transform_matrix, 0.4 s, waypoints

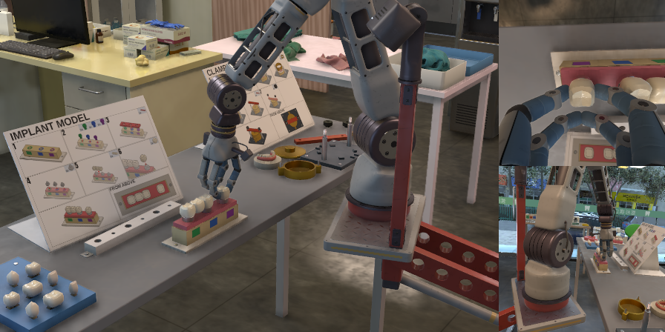R 669 195 88, 12 -5 -99, 34 94 -1, 24, tips 18 -19 146, 18 20 146, -18 4 141, -18 -6 141. Base. Camera 82 1785 826, 28 -88 -37, -95 -30 0
matrix: -0.933 0.339 0.124 0.669 0.335 0.941 -0.050 0.195 -0.133 -0.005 -0.991 0.088; gripper: 0.024; thumb: 0.018 -0.019 0.146; index: 0.018 0.020 0.146; middle: -0.018 0.004 0.141; ring: -0.018 -0.006 0.141
base: 0.000 0.000 0.000

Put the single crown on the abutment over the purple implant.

matrix: -0.932 0.339 0.126 0.669 0.335 0.941 -0.050 0.195 -0.135 -0.004 -0.991 0.086; gripper: 0.026; thumb: 0.018 -0.021 0.146; index: 0.018 0.022 0.146; middle: -0.018 0.005 0.141; ring: -0.018 -0.007 0.141
